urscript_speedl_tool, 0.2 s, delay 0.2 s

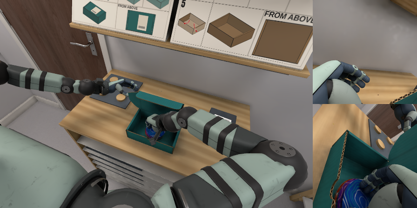R -1 603 370, 0 100 1, -59 -1 80, 38, tips 13 13 104, 17 65 105, 3 64 105, -10 65 102. L -96 508 522, 88 35 -33, -35 0 -94, 43, tips 12 -12 104, 17 -67 105, 3 -67 105, -11 -67 102. Base. Camera 645, 2 75 66, 100 -2 0

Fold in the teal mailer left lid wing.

speedl(in_tool([0.000, 0.000, 0.000, 0.00, 0.00, 0.00]), a=5) # right
rq_move(195) # right
set_thumb([0.000, 0.007, -0.002]) # right
set_index([0.000, 0.000, 0.000]) # right
set_middle([0.000, 0.000, 0.000]) # right
set_ring([0.000, 0.000, 0.000]) # right
speedl(in_tool([-0.005, 0.076, 0.035, 0.00, 0.00, 0.00]), a=5) # left
rq_move(118) # left
set_thumb([0.000, 0.006, 0.002]) # left
set_index([0.000, 0.000, 0.000]) # left
set_middle([0.000, 0.000, 0.000]) # left
set_ring([0.000, 0.000, 0.000]) # left
set_base([0.000, 0.000, 0.00])
